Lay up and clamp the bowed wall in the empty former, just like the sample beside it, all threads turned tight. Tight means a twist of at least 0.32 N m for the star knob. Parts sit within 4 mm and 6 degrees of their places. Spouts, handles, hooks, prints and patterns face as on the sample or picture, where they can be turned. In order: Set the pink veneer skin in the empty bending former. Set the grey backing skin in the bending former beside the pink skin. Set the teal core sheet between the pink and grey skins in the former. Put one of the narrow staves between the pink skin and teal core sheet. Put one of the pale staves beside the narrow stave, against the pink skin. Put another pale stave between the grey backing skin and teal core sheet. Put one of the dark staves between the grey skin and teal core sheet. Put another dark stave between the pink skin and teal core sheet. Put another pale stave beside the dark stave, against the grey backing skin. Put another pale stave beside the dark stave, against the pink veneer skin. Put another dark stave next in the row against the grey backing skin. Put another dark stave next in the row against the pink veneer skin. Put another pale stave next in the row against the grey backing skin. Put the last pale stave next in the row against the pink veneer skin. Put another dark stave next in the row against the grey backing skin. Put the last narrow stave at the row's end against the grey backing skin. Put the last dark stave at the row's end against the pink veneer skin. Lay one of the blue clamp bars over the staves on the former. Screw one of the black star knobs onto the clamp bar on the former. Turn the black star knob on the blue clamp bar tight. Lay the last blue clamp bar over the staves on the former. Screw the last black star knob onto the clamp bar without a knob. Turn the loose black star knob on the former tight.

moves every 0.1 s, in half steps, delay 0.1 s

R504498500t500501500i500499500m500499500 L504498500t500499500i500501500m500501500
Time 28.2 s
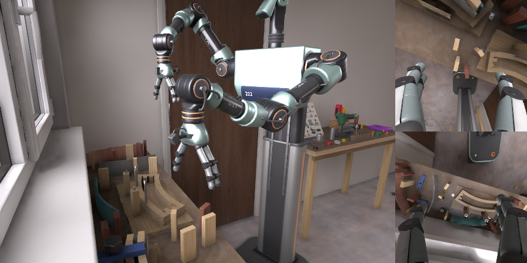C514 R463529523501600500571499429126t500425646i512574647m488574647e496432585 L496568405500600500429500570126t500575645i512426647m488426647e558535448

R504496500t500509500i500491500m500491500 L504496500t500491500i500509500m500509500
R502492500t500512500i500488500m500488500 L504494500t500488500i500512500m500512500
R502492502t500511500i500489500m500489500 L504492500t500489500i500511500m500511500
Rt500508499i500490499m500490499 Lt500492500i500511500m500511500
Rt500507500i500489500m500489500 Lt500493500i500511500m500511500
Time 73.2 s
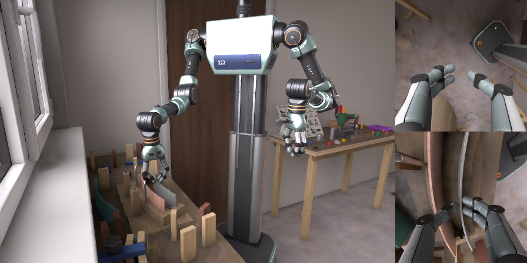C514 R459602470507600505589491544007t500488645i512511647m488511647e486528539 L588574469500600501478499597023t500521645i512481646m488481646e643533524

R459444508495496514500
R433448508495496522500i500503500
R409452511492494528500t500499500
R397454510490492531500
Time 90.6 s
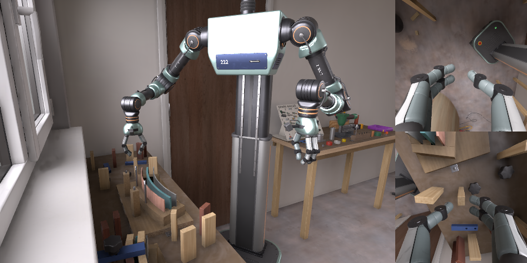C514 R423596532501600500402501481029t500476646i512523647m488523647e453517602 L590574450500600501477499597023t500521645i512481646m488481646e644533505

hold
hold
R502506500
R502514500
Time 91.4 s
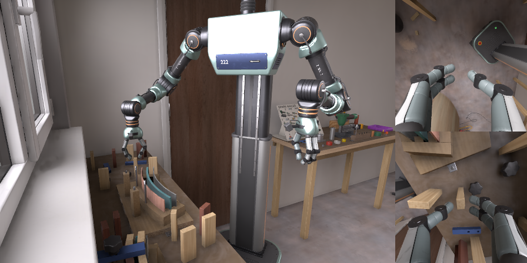C514 R423602532501600500401501484027t500478645i512522647m488522647e456520600 L590574450500600501477499597023t500521645i512481646m488481646e644533505

Rt500505499i500495499m500496499
R500502500t500499500i500499500m500499500
hold
Rt500503501i500496501m500496501
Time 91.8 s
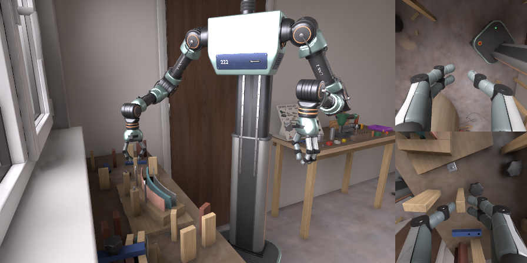C514 R422604532501600500401501483021t500481645i512518646m488519646e458522599 L590574450500600501477499597023t500521645i512481646m488481646e644533505

R502498502i500496500
Ri500495500
Rt500505500i500494500m500494500
Rt500501500i500497500m500494500
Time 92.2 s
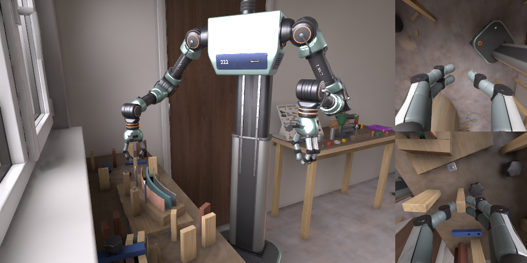C514 R422604532501600500401501483015t500483646i512515647m488516647e458522599 L590574450500600501477499597023t500521645i512481646m488481646e644533505

Rt500504499i500497499m500497499
Rt500511496i500493497m500493497
Rt500518492i500489495m500490495
Rt500519491i500487494m500487494
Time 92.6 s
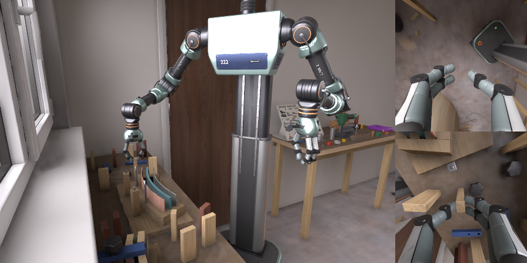C514 R422604532501600500401501483012t500484646i512514647m488514647e458522599 L590574450500600501477499597023t500521645i512481646m488481646e644533505

Rt500519491i500486494m500486494
Rt500518492
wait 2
R502484498
R506468492
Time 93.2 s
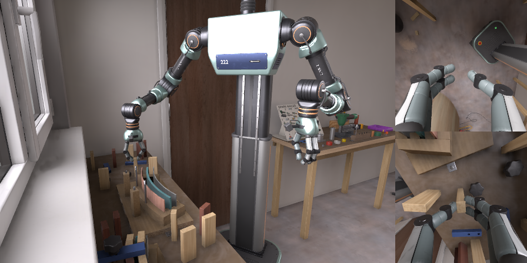C514 R422604532501600500401501484011t500485645i512514647m488514647e458522599 L590574450500600501477499597023t500521645i512481646m488481646e644533505

R513448477
R524434459
R534418438500500502500
R543412422
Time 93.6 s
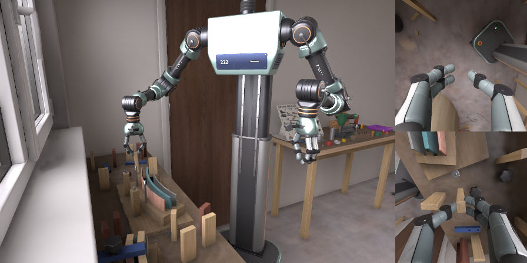C514 R426592526500600500401500483011t500485645i512514647m488514647e455521599 L590574450500600501477499597023t500521645i512481646m488481646e644533505

R545416418500500502500
R545428418500500502500
R545448418500500502500
R545466420500500502500
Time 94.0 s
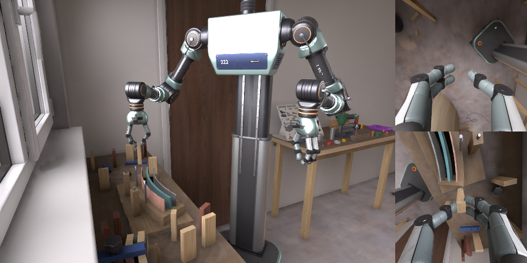C514 R434577509499600500401499483011t500485645i512514647m488514647e460529586 L590574449500600501477499597023t500521645i512481646m488481646e644533505

R534482440
R524490459
R511496483
hold
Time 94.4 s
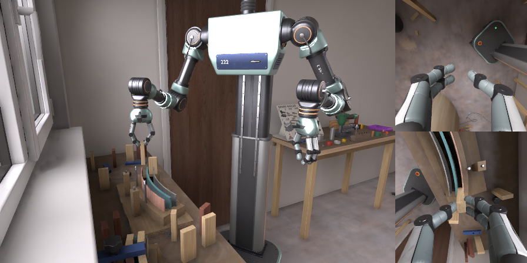C514 R441573497498600500401498483011t500485645i512514647m488514647e471538568 L590574449500600501477499597023t500521645i512481646m488481646e644533505

hold
hold
hold
hold
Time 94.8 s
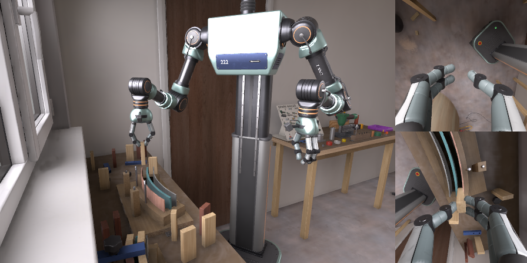C514 R441573497498600500401498483011t500485645i512514647m488514647e472538567 L590574450500600501477499597023t500521645i512481646m488481646e644533505

R502500500
R502502500
R502506500
R502508500
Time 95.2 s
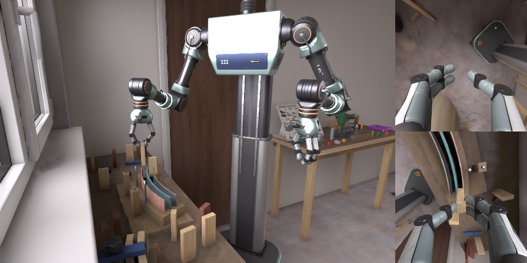C514 R441574497498600500401498483011t500485645i512514647m488514647e472538567 L590574449500600501477499597023t500521645i512481646m488481646e644533505

R502510500
R502510502
R502510502
R500510502
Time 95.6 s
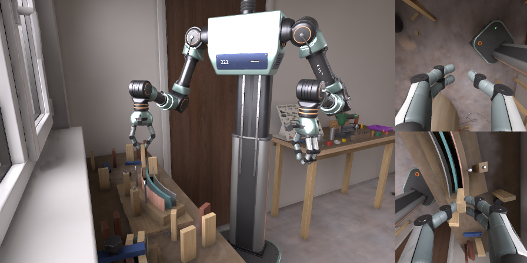C514 R441576497498600500401498483011t500485645i512514647m488514647e473539567 L590574449500600501477499597023t500521645i512481646m488481646e644533505

R500510502
R502512502
R502512502
R502510502
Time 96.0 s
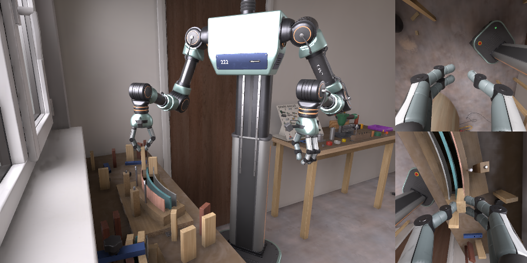C514 R441579497498600500401498483011t500485645i512514647m488514647e474539567 L590574449500600501477499597023t500521645i512481646m488481646e644533505

R500508502
hold
R500502502
hold
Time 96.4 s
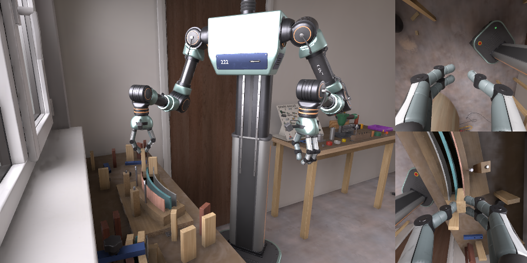C514 R441581497498600500401498483011t500485645i512514647m488514647e474539567 L590574449500600501477499597023t500521645i512481646m488481646e644533505

hold
R502506502
R502520502
R500540502
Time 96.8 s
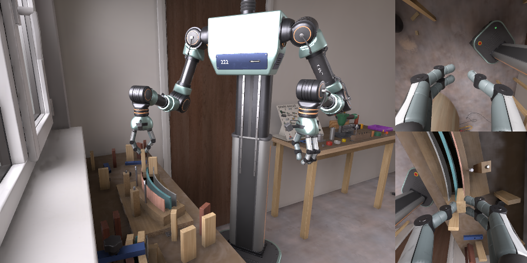C514 R441582497498600500401498483011t500485645i512514647m488514647e475539567 L590574449500600501477499597023t500521645i512481646m488481646e644533505

R500556502
R500568504
R502566504498502500500
R502548504
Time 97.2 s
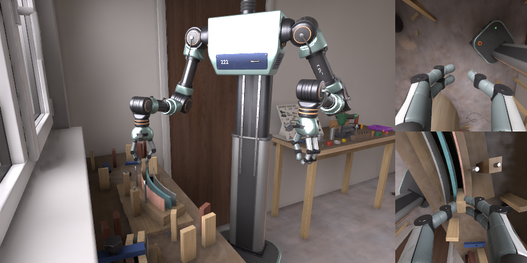C514 R441594497498600500401498483011t500485645i512514647m488514647e478540568 L590574449500600501477499597023t500521645i512481646m488481646e644533505

R500530504
R500512502
hold
hold
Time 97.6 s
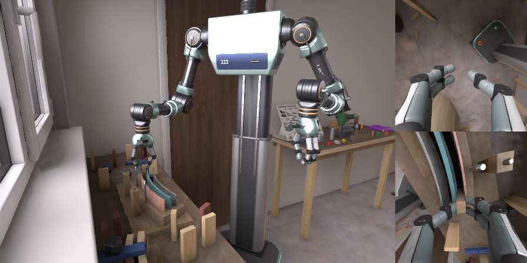C514 R441599497498600499401498484011t500485645i512513647m488514647e479541568 L590574450500600501477499597023t500521645i512481646m488481646e644533505

hold
R500498502
hold
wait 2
Rt500515494i500487495m500488495
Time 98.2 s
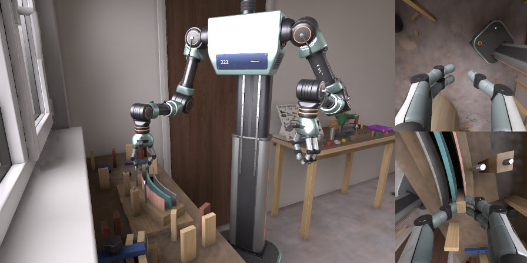C514 R441599497498600499401498484011t500485645i512513647m488514647e479541568 L590574449500600501477499597023t500521645i512481646m488481646e644533505

Rt500506498i500494498m500495498
Rt500499500i500501500m500501500
Rt500498500i500502500m500502500
Rt500497500i500503500m500503500
Rt500497500i500504500m500504500
Rm500503500
hold
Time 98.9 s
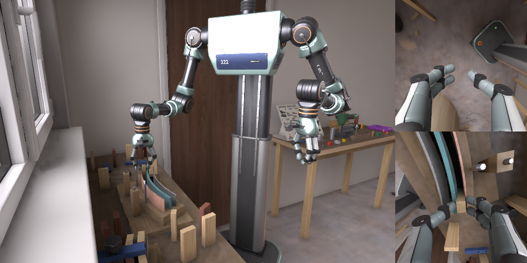C514 R441599497498600499401498484019t500481646i512517647m488518647e479541568 L590574449500600501477499597023t500521645i512481646m488481646e644533505

hold
hold
R500486502t500496500i500504500m500504500
R500472502
R494460506500504500500
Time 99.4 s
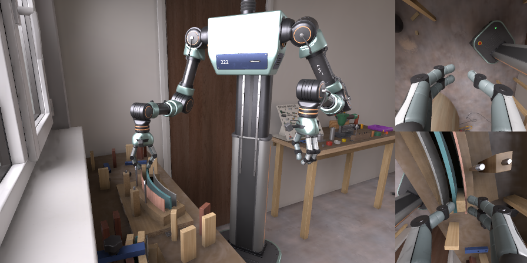C514 R441598497498600499401498484025t500479646i512520647m488520647e479541568 L590574449500600501477499597023t500521645i512481646m488481646e644533505

R483458509500508500500
R461468520500516500500
R436480532500526500500
R409492547500538498500
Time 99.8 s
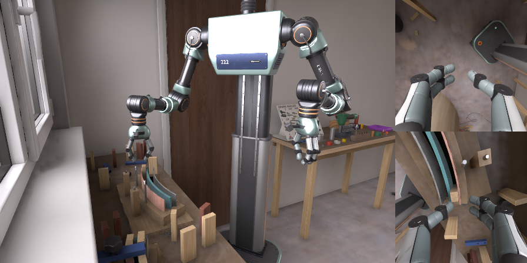C514 R435591500498600499400498492029t500477646i512523647m488523647e474539570 L590574449500600501477499597023t500521645i512481646m488481646e644533505

R393498556500546498500
R380500561500552498500
R382498561500552498500
R393496556500548500500
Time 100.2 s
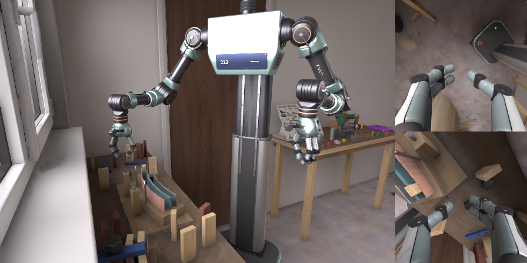C514 R413591511500600500403500525029t500477646i512523647m488523647e457530578 L590574450500600501477499597023t500521645i512481646m488481646e644533505

R405498551500542500500
R432498536500530500500
R459498524500518500500
R481498511500508502500
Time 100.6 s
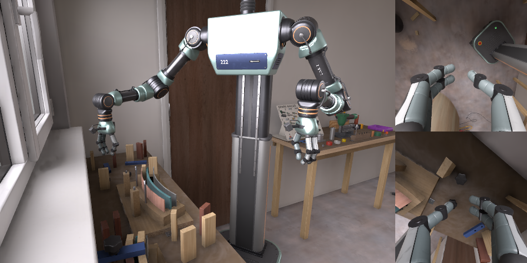C514 R395591520501600500413501550029t500477646i512523647m488523647e446521579 L590574450500600501477499597023t500521645i512481646m488481646e644533505

hold
hold
hold
R502498502
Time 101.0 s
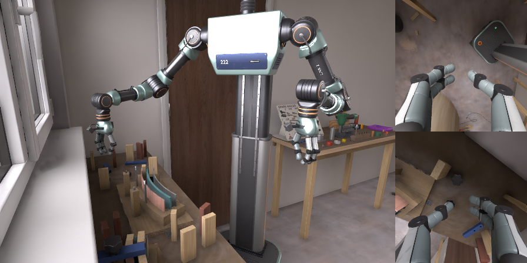C514 R393591520500600500414500551029t500477646i512523647m488523647e445520579 L590574450500600501477499597023t500521645i512481646m488481646e644533505

hold
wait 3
R504496502 B499502496
B495508483
B490517465
